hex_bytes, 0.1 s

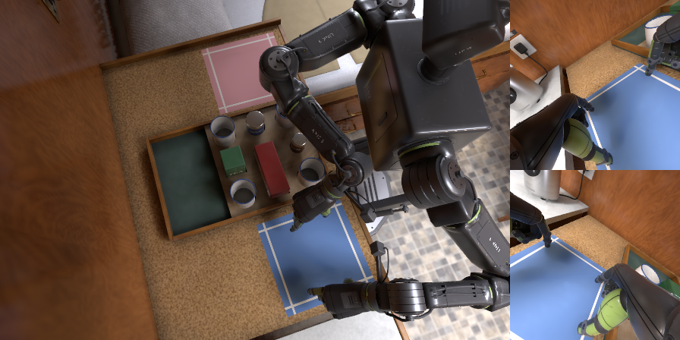R 144 920 163, 6 99 -14, -92 0 -39, 56, tips 15 -3 124, 15 93 127, 6 43 75, -10 40 66, -21 39 60. L 190 933 0, -5 99 16, 97 1 25, 58, tips 15 3 125, 15 -96 126, 6 -43 75, -10 -40 66, -22 -39 60. Base. Camera 969, 0 95 32, 100 0 0

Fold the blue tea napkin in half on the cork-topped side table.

7FE7FD8148008008006AE8008008008008008008008008008008008008008008007FD8018128008008006688027ED808800820807800800800800800800800800800800800800
